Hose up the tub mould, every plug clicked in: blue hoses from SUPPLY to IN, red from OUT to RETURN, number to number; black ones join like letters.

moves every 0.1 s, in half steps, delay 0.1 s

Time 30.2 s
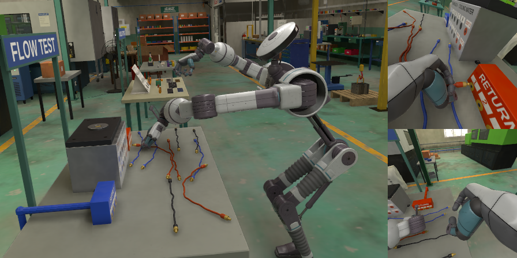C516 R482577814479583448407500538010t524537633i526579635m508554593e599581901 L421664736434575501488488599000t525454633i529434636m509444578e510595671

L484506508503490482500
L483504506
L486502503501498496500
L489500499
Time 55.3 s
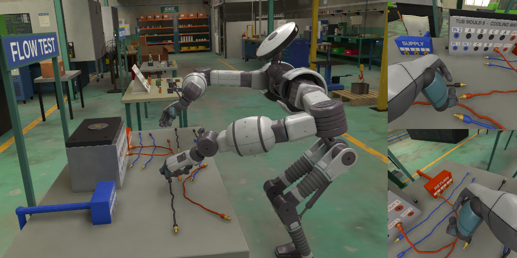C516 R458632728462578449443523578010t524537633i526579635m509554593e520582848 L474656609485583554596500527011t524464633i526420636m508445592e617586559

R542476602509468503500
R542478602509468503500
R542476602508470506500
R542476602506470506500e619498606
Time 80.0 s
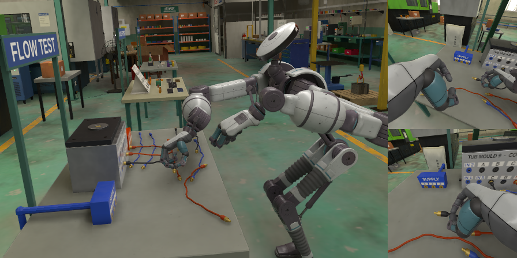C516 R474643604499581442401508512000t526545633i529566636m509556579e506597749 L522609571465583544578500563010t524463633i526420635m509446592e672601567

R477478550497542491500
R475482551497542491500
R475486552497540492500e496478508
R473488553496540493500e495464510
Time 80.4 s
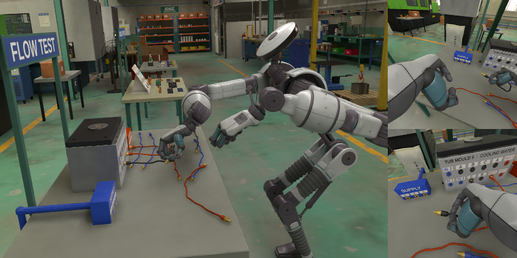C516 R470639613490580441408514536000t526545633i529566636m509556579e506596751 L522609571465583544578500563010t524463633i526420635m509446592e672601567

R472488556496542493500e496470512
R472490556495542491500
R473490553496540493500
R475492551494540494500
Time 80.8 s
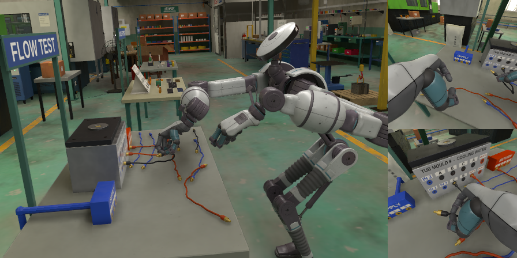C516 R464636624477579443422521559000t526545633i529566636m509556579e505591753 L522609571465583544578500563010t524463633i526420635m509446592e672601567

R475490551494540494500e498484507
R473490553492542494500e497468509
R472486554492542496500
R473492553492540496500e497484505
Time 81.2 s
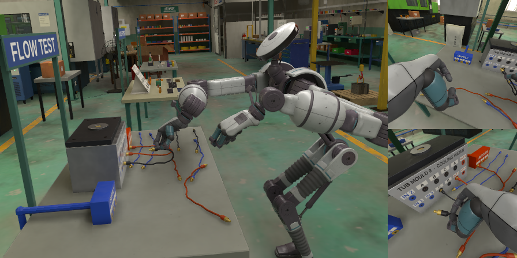C516 R458634636464577447446529579000t526545633i529566636m509556579e504588756 L522609571465583544578500563010t524463633i526420635m509446592e672601567

R473488551492540496500e499472509
R475490551492540496500e499472509
R475488551493540498500
R475490551491540499500e498492507
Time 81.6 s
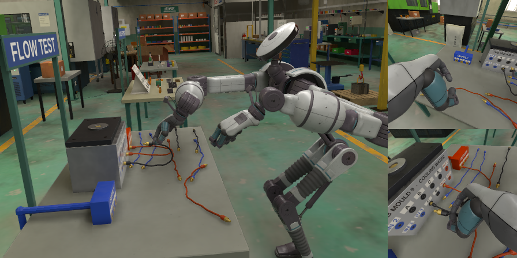C516 R452632647452575454470535589000t526545633i529566636m509556579e504584758 L522609571465583543578500563010t524463633i526420635m509446592e672601567

R472490549491540499500e499478504
R470494548492538501500e499478504
R465500541494534500500
R458512531494526500500
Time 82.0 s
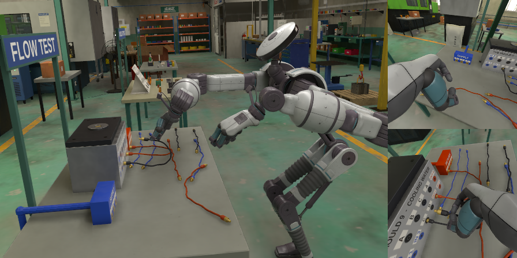C516 R446630657441572464494540591000t526545633i529566636m509556579e503581759 L522609571465583543578500563010t524463633i526420635m509446592e672601567

R449520519496520499500
R450526508
R456526502500504500500
R470518499
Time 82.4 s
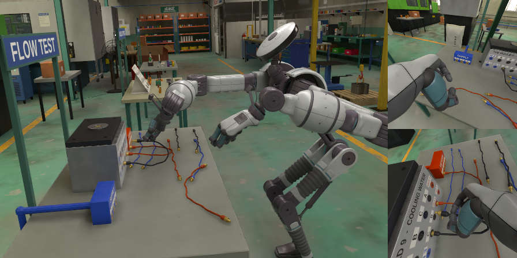C516 R436634661437572470505543590000t526545633i529566636m509556579e504584757 L522609571465583543578500563010t524463633i526420635m509446592e672601567

R482510497
hold
hold
hold
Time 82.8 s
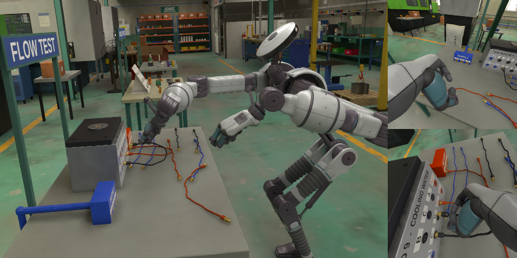C516 R433636661437572470505543590000t526545633i529566636m509556579e504585756 L522609571465583543578500563010t524463633i526420635m509446592e672601567

hold
hold
hold
hold
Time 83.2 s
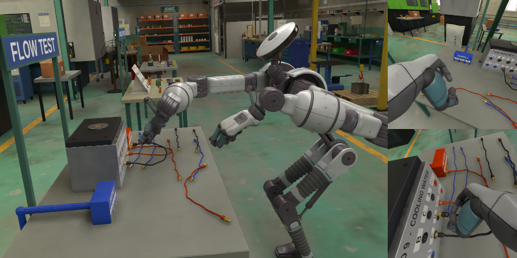C516 R433636661437572470505543590000t526545633i529566636m509556579e504585756 L522609571465583543578500563010t524463633i526420635m509446592e672601567

R494502500500496506500
R487504500500492513500
R481506500499490517500
R478504499497490518500
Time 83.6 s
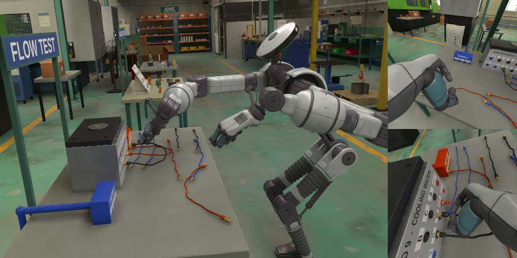C516 R430636661434567467498543590000t526545633i529566636m509556579e504585758 L522609571465583543578500563010t524463633i526420635m509446592e672601567

R478502499497492511500
R481502500
R487500498
R491500499501500502500
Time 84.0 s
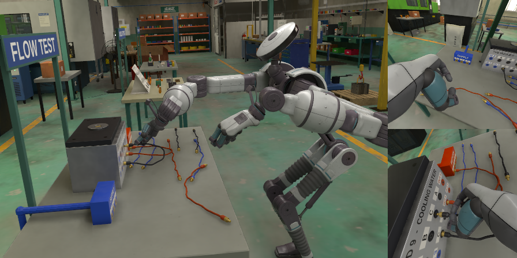C516 R427637660432563464493544590000t526545633i529566636m509556579e503585759 L522609571465583543578500563010t524463633i526420635m509446592e672601567

hold
hold
hold
hold
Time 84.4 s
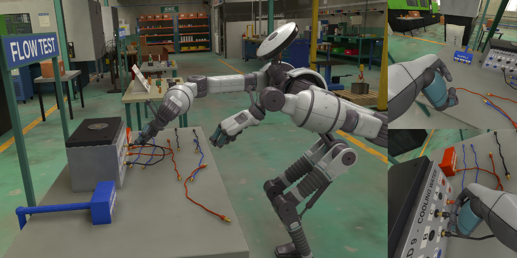C516 R427636660431563464493543590000t526545633i529566636m509556579e503585759 L522609571465583543578500563010t524463633i526420635m509446592e672601567

hold
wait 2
R496502501
R501502502
R507502502
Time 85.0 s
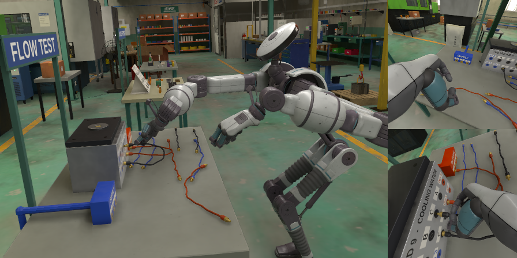C516 R427636660431563464493543590000t526545633i529566636m509556579e503585759 L522609571465583543578500563010t524463633i526420635m509446592e672601567

R513502502
R515500501
R513500500
hold
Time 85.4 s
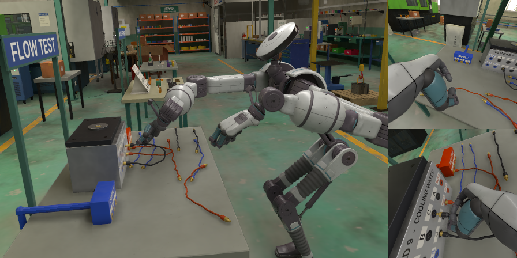C516 R430637661431563464493543590000t526545633i529566636m509556579e503585760 L522609571465583544578500563010t524463633i526420635m509446592e672601567

R502500499
hold
hold
hold
hold
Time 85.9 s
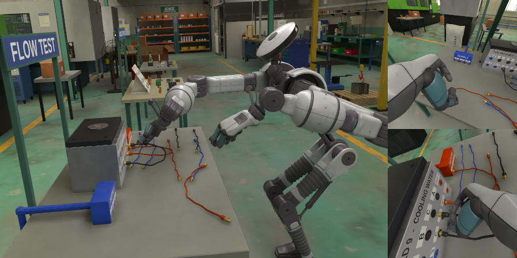C516 R430636661431563464493543590000t526545633i529566636m509556579e503585760 L522609571465583543578500563010t524463633i526420635m509446592e672601567

hold
R496500499500502500500
R489500499498504501500
R485500499
R485500499
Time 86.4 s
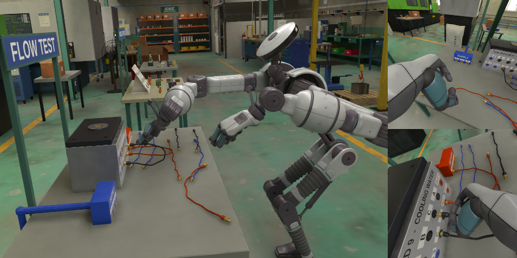C516 R428637660430563465494544590000t526545633i529566636m509556579e503585759 L522609571465583543578500563010t524463633i526420635m509446592e672601567

R487500498
R489500499
hold
hold
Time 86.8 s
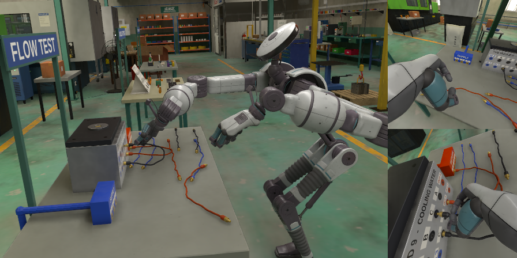C516 R427636660430563465494544590000t526545633i529566636m509556579e504585758 L522609571465583543578500563010t524463633i526420635m509446592e672601567

hold
hold
R494500500
hold
hold
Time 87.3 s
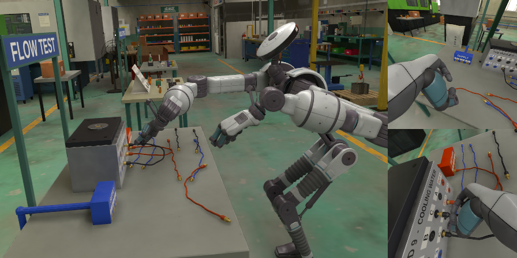C516 R427636660430563465494544590000t526545633i529566636m509556579e503585758 L522609571465583543578500563010t524463633i526420635m509446592e672601567

hold
R496502501
R501502502
R508502504
R513502502
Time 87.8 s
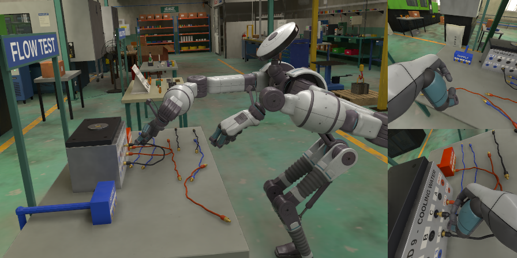C516 R428636660430562465494544590000t526545633i529566636m509556579e503585759 L522609571465583543578500563010t524463633i526420635m509446592e672601567

R515502501
R513500500
hold
hold
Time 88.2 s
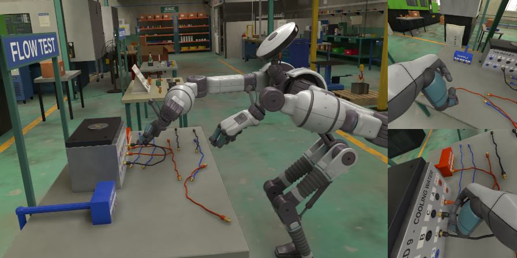C516 R430636660430562465494544590000t526545633i529566636m509556579e503585760 L522609571465583543578500563010t524463633i526420635m509446592e672601567

R500500500
hold
hold
hold
hold
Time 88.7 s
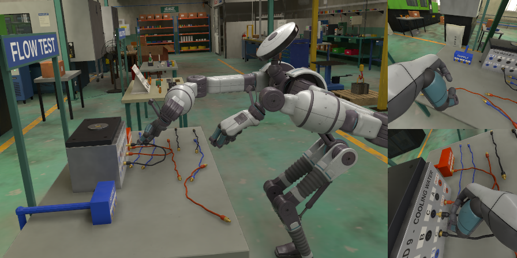C516 R430636660430563465494544590000t526545633i529566636m509556579e503585760 L522609571465583543578500563010t524463633i526420635m509446592e672601567

R496500499501500502500
R489498499
R485498499
R485498499
R487500498501500502500
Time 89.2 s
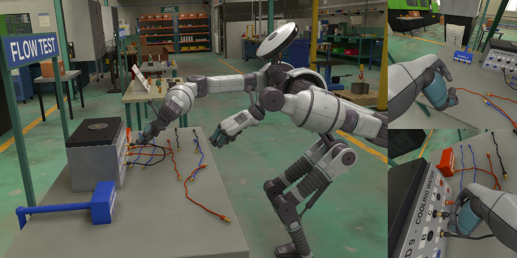C516 R428636660430562465494544590000t526545633i529566636m509556579e503585759 L522609571465583543578500563010t524463633i526420635m509446592e672601567

R491500499
hold
hold
hold
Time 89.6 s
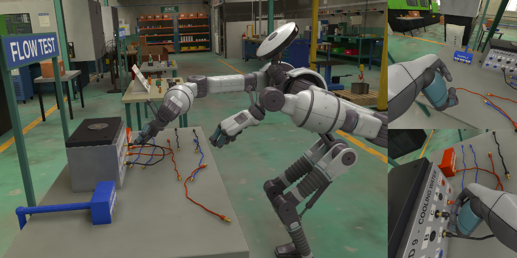C516 R427636660429562465494543590000t526545633i529566636m509556579e504585758 L522609571465583543578500563010t524463633i526420635m509446592e672601567

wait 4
R494502500
R489502499
R485502501
R483502499
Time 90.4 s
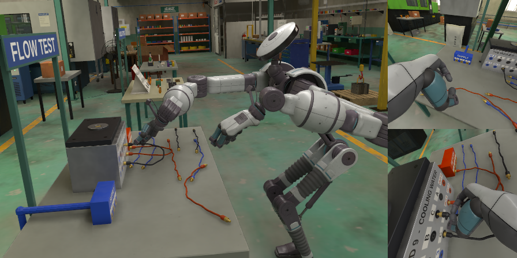C516 R426636660429562465493543590000t526545633i529566636m509556579e504585758 L522609571465583543578500563010t524463633i526420635m509446592e672601567

R480502498
R478502499
R479502501
R479502501
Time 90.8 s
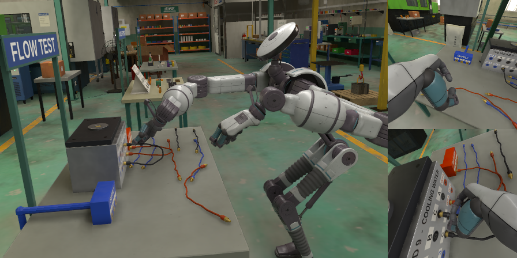C516 R424636660429562465493543590000t526545633i529566635m509556579e504585757 L522609571465583543578500563010t524463633i526420635m509446592e672601567

hold
Rt501514494i502486492
Rt500511496i501488494m500500501
Rt500510496i501490495m500500502
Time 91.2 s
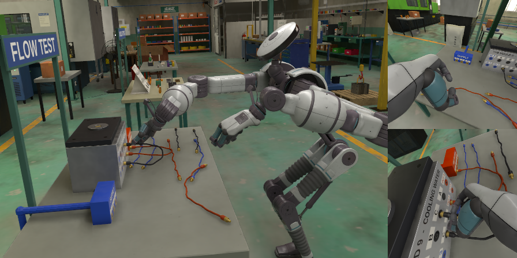C516 R424635659429561465493543590000t525546633i529566635m509556579e504585757 L522609571465583543578500563010t524463633i526420635m509446592e672601567

R485504501t499509496m500499503
Rt502509496i497492495
Rt505510496i501489493
Rt506511496
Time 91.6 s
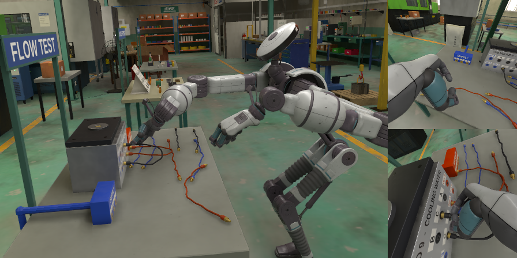C516 R422635660429561465494543590000t520547632i528564635m509555581e504585757 L522609571465583543578500563010t524463633i526420635m509446592e672601567

Ri501488493
Rt505510496
Rt505510496m500500499
Rt506511496i500490494
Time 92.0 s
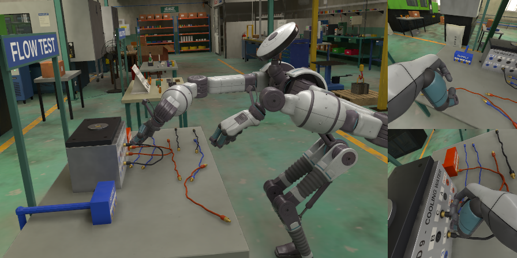C516 R422635660429562465494543590000t519550631i530560633m509555582e504585756 L522609571465583543578500563010t524463633i526420635m509446592e672601567

R500506500t507512495i501490493m500501499
R504506501i501489493m500501499
R505506503t507513494i501489492
Ri502488492m500500499
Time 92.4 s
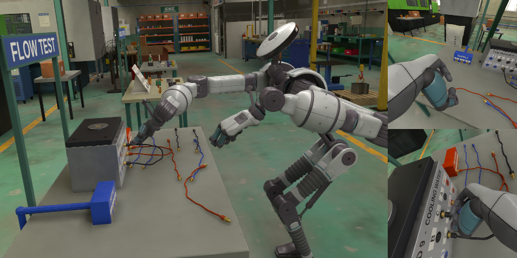C516 R422635660429561465494543590000t519550631i529560634m509556580e504585757 L522609571465583543578500563010t524463633i526420635m509446592e672601567

Rt507514494m500500499
hold
Ri503488491m500500499
hold
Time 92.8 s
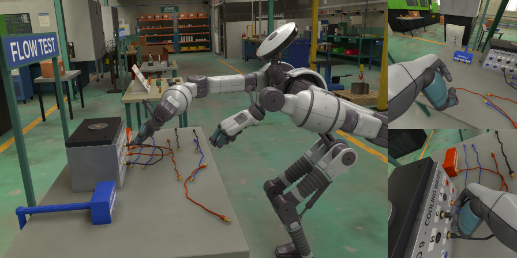C516 R422635660429561465494544590000t518549631i529560634m509556579e504585757 L522609571465583543578500563010t524463633i526420635m509446592e672601567

R504506499i503488491
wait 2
R500506500
R497506499
R493508498
R489508497
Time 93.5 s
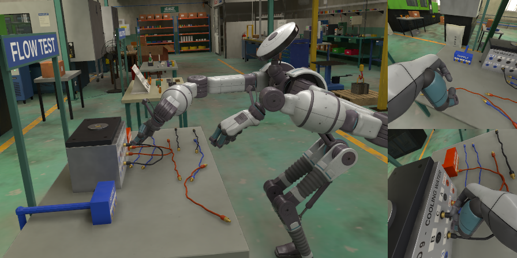C516 R422635660429562465494543590000t518549631i529560634m509556579e504585756 L522609571465583543578500563010t524463633i526420635m509446592e672601567

R484508497
R484508497
R484510497
hold
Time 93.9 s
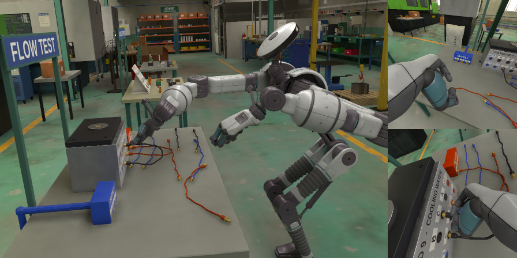C516 R422635660429562465494543590000t518550631i529560634m509556579e504585756 L522609571465583543578500563010t524463633i526420635m509446592e672601567

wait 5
R482510497
hold
R480510498
R478510499
hold
hold
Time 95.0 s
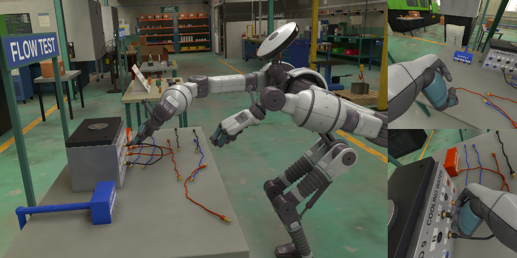C516 R421635659429561465494543590000t518550631i529559633m509556579e504585755 L523609571465583543578500563010t524463633i526420635m509446592e672601567

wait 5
R478510499
hold
R476512497
R474512498
hold
hold
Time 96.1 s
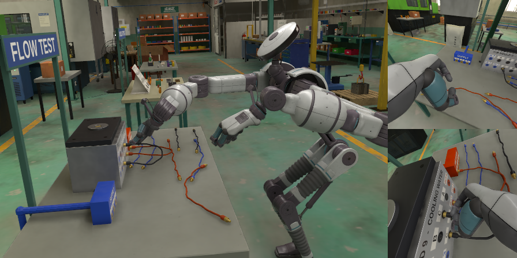C516 R421635659429561465494543590000t517550630i529559633m509556579e504585755 L523609571465583543578500563010t524463633i526420635m509446592e672601567

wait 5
R484512501
R492512501
R499512503
R503512501
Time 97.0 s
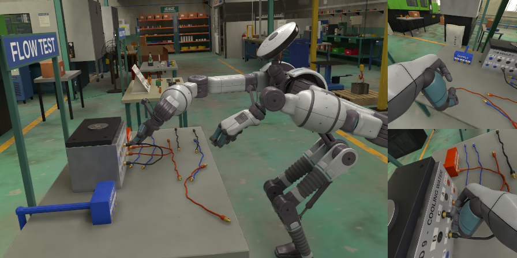C516 R421635659429561465494543590000t518550630i529559633m509556579e504585756 L522609571465583543578500563010t524463633i526420635m509446592e672601567

R503510501
hold
hold
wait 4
Rt508511495i502492493m500500501 L494502513
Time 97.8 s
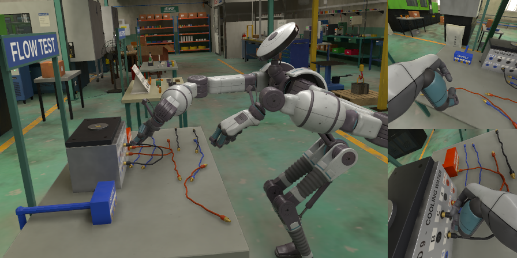C516 R422635660429561465494543590000t517550631i529559634m509556579e504585756 L522609571465583543578500563010t524463633i526420635m509446592e672601567

R498508501t506502499i500503498m500500502 L488506527
Rt506491502i498514501m500500507 L478510549500502500500e485500494
Rt505487504i497519502m500498511 L472512568500504500500e476496491
R506502504t506486504i497520503m500499510 L463514590500506500500e466484486
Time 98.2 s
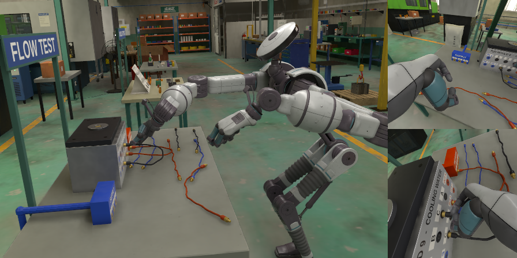C516 R422635659429562465494543590000t522544632i528569633m509555586e504585756 L518611580465583544578500562010t524463633i526420635m509446592e669601566

R513494508t502493501i498515502m500500507 L459520604500506500500e459478484
R527478518502498499500t501498500i500504500m500501505 L457518611500506500500e448480482
R542472530504494499500i500499500 L457516611500506500500
R556466547503490497500i500497500m500500501 L459520611500506500500
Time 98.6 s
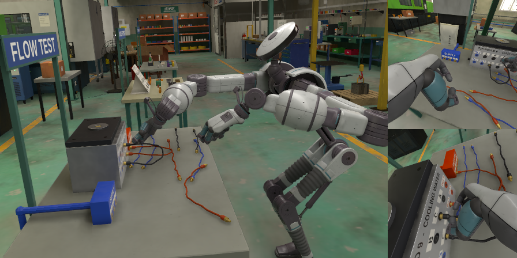C516 R427633663430562465492542590011t524537633i526581635m509555594e503583762 L510615601468583545581500559010t524463633i526420635m509446592e659596562

R564460559505486496500 L457518611500506500500
R568462572507482496500 L457518611500506500500
R569468580509478497500 L456516609500506500500
R560474592509476497500 L458518609500506500500
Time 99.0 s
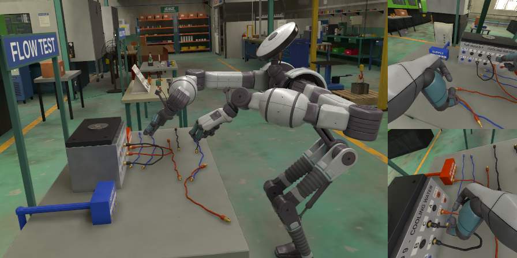C516 R440625676435565460482539590010t524537633i526580635m509554593e501577782 L501618624469583547583500555010t524463633i526420635m509446592e643589559

R554480598509476497500 L456518609500506500500
R544486606511476496500 L456518609500506500500
R538490608511476496500e513488576 L456518609500506500500e384464505
R533494611509476497500e529486632 L456518607500506500500e377460511
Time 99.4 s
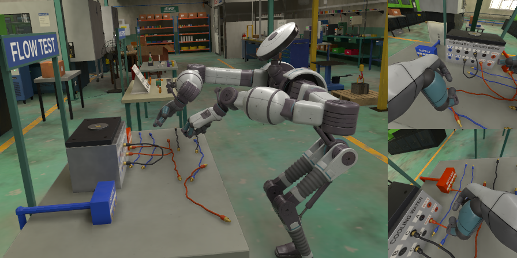C516 R449622693442568455469533589010t524537633i526580635m509554593e503573800 L494621643471583548585500552010t524463633i526420635m509446592e626585558

R533494613508476497500 L456516607498506501500e375462518
R533492618508476497500 L456520609500506500500e375470525
R535494613509476497500 L457520611500506500500e372474534
R533494611510476499500 L456518607500506500500e373474542
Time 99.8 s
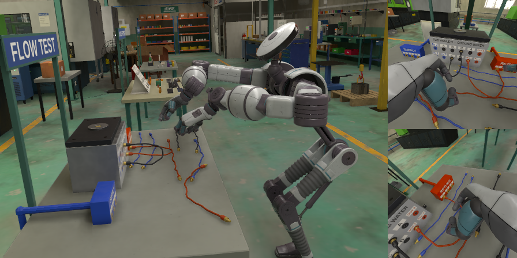C516 R457621718451572450454527584010t524537633i526580635m509554593e513570833 L484626668474583549588500548010t524463633i526420635m509446592e595576564

R533494611511476501500 L456518609498506501500
R535492611511476501500 L456516609501506502500
R535494611510476499500 L456518609500506500500e383490560
R534494609508476499500 L456518609500506500500e385490568
